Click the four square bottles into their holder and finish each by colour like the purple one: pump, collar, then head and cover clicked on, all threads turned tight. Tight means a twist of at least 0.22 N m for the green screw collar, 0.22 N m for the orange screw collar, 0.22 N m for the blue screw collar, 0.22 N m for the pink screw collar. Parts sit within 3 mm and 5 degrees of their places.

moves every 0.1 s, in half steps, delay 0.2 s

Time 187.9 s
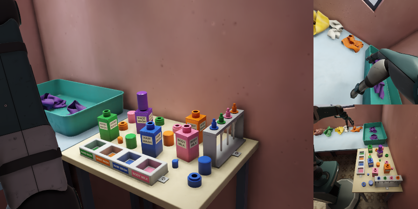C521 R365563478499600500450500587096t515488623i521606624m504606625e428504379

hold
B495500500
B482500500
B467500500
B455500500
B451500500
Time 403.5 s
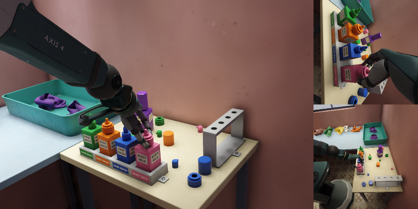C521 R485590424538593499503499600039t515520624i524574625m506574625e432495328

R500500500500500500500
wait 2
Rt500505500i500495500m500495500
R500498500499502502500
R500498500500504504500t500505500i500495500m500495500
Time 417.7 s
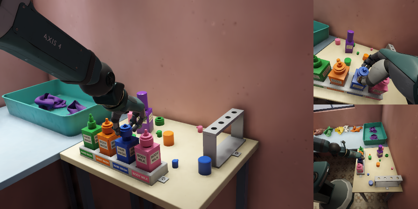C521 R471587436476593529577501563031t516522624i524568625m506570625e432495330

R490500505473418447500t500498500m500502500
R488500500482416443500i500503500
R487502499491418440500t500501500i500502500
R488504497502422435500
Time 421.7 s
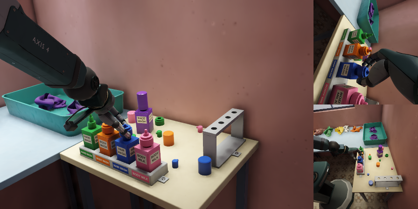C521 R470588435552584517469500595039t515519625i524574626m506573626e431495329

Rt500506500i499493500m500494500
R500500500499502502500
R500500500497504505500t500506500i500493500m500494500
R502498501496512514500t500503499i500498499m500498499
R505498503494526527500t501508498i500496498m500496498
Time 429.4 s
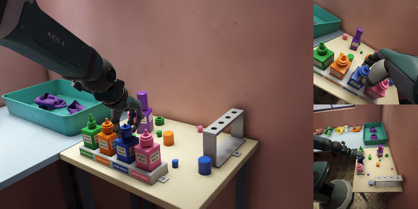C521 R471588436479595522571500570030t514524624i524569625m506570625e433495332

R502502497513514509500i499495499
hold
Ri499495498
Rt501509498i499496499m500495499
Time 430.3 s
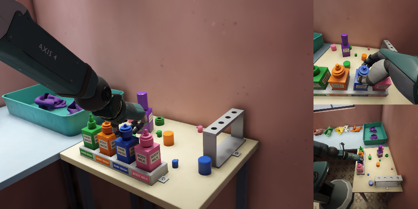C521 R471588435474586543585500552032t515524625i524570626m507571625e432495328

R490496508461410442500m500499500
R488498504475406439500t500499500i500501500m500499500
R486502500486408434500
R486504496499412428500
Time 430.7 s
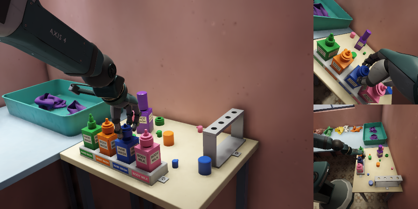C521 R471588436498600502541499591038t515521625i524574626m507574625e434495334

R487504494506422428500
R491502496506452454500
R496502500502484482500
hold
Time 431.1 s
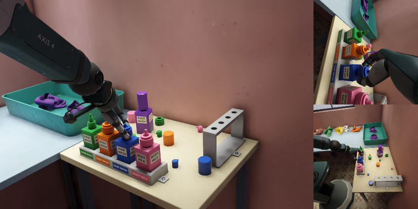C521 R470588436541591509483498599038t515520625i524574626m507573625e432495330

R500500500
Rt500506500i500494500m500496501
R500500500501502503500
R500500500498506506500i500494500m500495500
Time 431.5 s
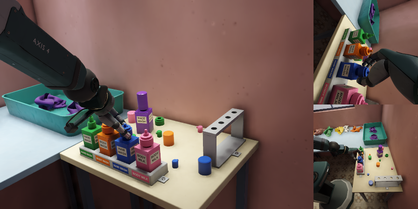C521 R470588436552584517469500595038t515521625i524574626m507573625e431495330

R502498501496514514500t500503499i499498499m500499499
R505498503494526527500t501508498i499496499m500497499
R508496505494548546500t501514496i499494498m499495498
R511496505497570560500t502515496i499493498m499494498
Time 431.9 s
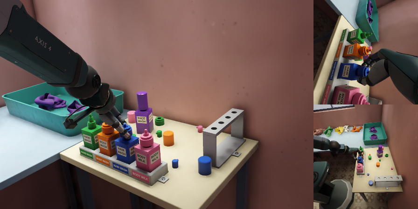C521 R470588436546588511477500597032t515523625i524570626m507570625e432495330

R512498503506582564500t502514497
R511498498515586562500t502509498i499495499m500496499
R509500494525588557500
R508502491535586553500t503510498i499494499m500496499
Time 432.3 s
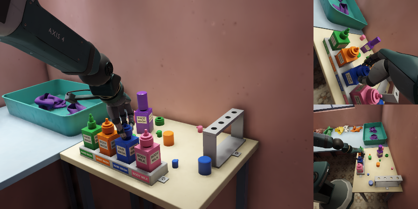C521 R470588436506600499530499595030t514525624i524570625m506569625e434495335

R507504490546582551500t503512498i499493499m500495499
R505504489553572546500t503513497
R504502491536542528500
R500502496513514509500
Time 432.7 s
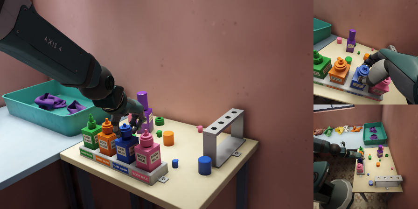C521 R471589436475590535580500559030t514524624i524570626m506569625e433495331

R500500500
R500500500
Rt502510498i500494498m500496499
R499500502496498500500t501503500i500498500m500499500
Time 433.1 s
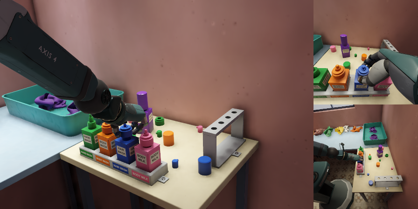C521 R471588435473584548587500549030t514525624i524570626m506570625e432495328

R498498503488490492500t500499500i500501500m500501500
R496496509469462475500t500497500i499504500m500503500
R494496513452432457500t500497500m500504500
R492496512452416445500i500503500
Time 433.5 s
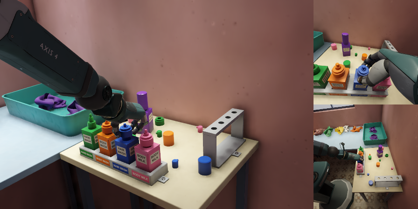C521 R471588435473586543585500552032t514523624i524570626m506570625e432495329

R490496508461410442500i500502500m500501500
R488498504474408438500t501499500
R487502501486408434500i500500499
R486504496497412427500i500499500
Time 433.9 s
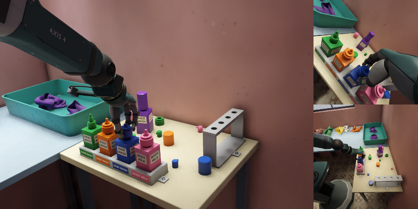C521 R471588436503600500533499594038t514521624i523575626m506574625e434495334

R487504494506422428500m500500501
R491502496506452454500
R497502498502484482500
hold
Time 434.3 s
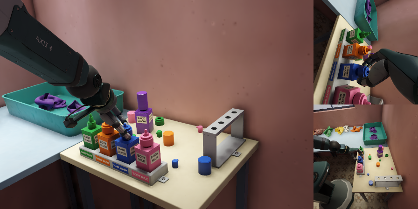C521 R470588436550586515472500596039t515520624i523574626m506574625e432495330

hold
R499498502501502503500t500505500i500494500m500494500
R499498502498504506500
R502500501496514514500t500505500i500493500m500494500
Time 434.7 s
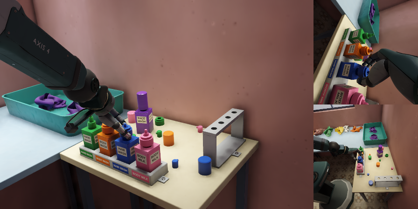C521 R470588436552584517469500595038t515520624i523574626m506574626e431495330

R505498503494526527500t500502499i500498499m500498499
R509498504494548546500t501508498i500496498m500497498
R511498505497570560500t502513497i500495498m500495498
R512498503506582564500t503514497i499494499
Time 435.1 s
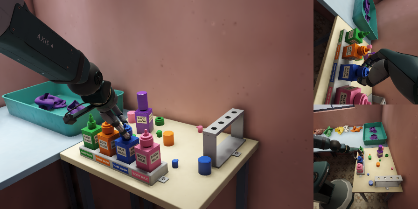C521 R470588436540592507484499599032t514522624i524569626m506569626e432495331

R511498498515586562500m500495499
R510500492525588557500i499493499
R510502492535586553500m500494498
R507504490547582552500i499493498
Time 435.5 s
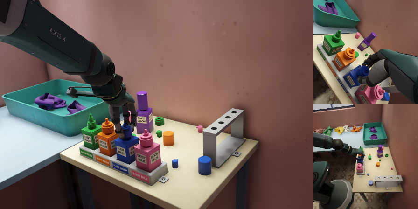C521 R470588436495600503545499589030t514524624i524569626m506569625e434495334

R503506488553572546500
R502504489536542528500
hold
R502500501502502501500
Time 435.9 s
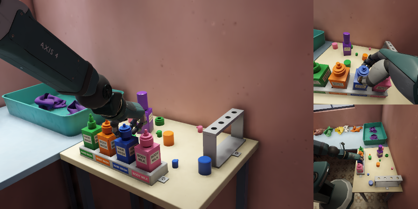C521 R471589435474587541584500554029t514524624i524568626m506568624e432495329

R500500500m500496500
hold
Rt502508499i499495499m500497500
R499500502497496498500t500502500i500499500m500499500
R497498505485484490500t500498500i500501500m500501500
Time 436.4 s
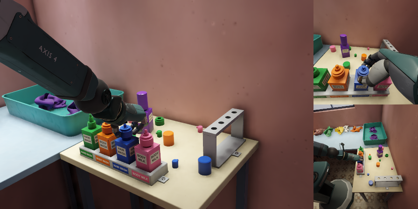C521 R471589435473584547587500549030t515524624i524569626m506569624e432495328

R495496511464456472500t500497500i500504500m500503500
R494496513451428454500
R492496512455414445500i500502500
R488498507464408441500i500502500
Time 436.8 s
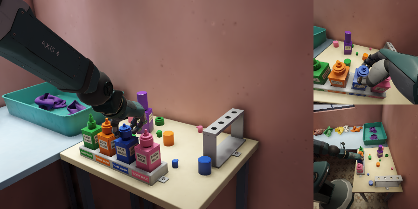C521 R471589435475589537582500557033t515522624i524570626m506569624e432495330

R486500503476408437500m500501500
R488502500488408433500
R486502496500412426500m500501501
R487504494507426431500m500501501
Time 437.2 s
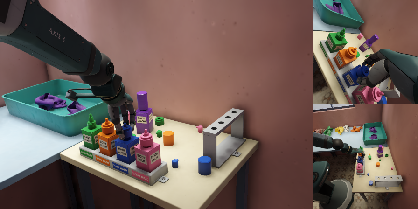C521 R471588436506600499529499596037t515520624i524573626m506572624e434495334

R492502495506460461500
Rm500501500
R499500502500498500500
R500500500500500500500
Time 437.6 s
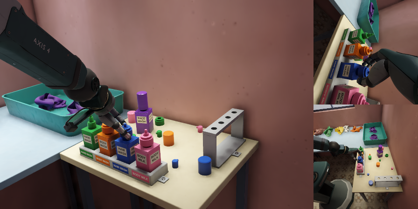C521 R470588435552584516470500595038t515520624i524574626m506573625e431495330

R500500500
Rt501505500i500494500m500495500
R500500500499502502500
R502500501498506506500t500505500i500493500m500495500
R503500502496516517500t501500500i500498500m500499500
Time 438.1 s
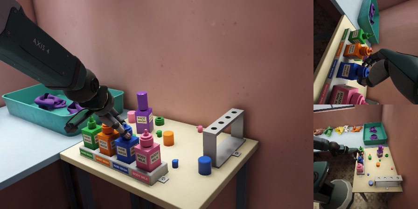C521 R470588436552584517469500595037t515521624i524573626m506573625e431495329

R505498503494530532500t501505499i499496499m500498499
R509498504495552549500t501511497i499495498m500496498
R511498505499572561500t501515497i499494498m500494498
R512498503506584564500t502513497
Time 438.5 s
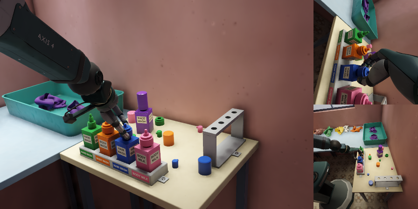C521 R470588436538592506487499599031t515523624i524568626m506570625e432495331

R511498498516588560500i499493499m500494499
R510500492528588556500
R508504491537586553500
R508506488548580550500
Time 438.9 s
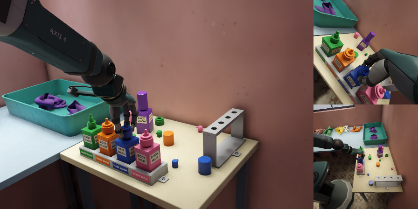C521 R470588436493600505548499588029t514524624i524568626m507570625e434495334

R503506488551566543500
R501504491531536525500
R502502497
hold
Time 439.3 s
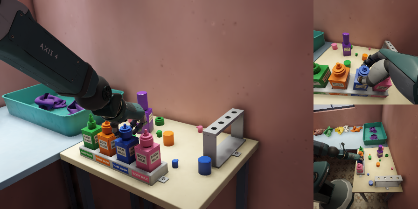C521 R471589435474587543585499553029t515524624i524568626m507570625e432495329

R500500500500500500500
Rt501508499i499496499m500496499
R499500502497496498500t500502500i500499500m500499500
R498498503486484489500t500499500i500502500m500502500
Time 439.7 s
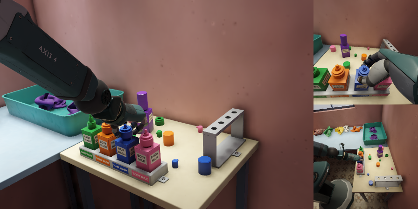C521 R471589435473584548587500549029t515524624i524568626m507570625e432495328

R496496509465456470500t500497500i500504500m500504500
R496496514449428453500t500497500i500504500m500504500
R492496512452414445500m500502500
R490498508464408441500t500499500i500504500
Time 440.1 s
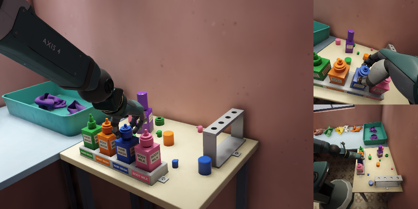C521 R471589435476592532578499562034t515522624i524570626m507572625e432495330

R488498504476406437500i500503499
R486502500487408432500i500501499
R486504496500414426500
R488504492508428432500
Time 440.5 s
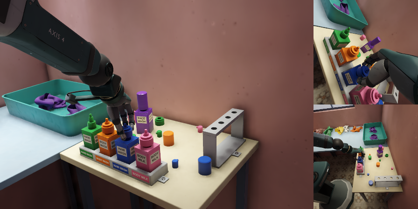C521 R471588436519598499512499599039t515520624i524574626m507574625e434495335

R492502495506460461500
R497500501501488487500
hold
hold
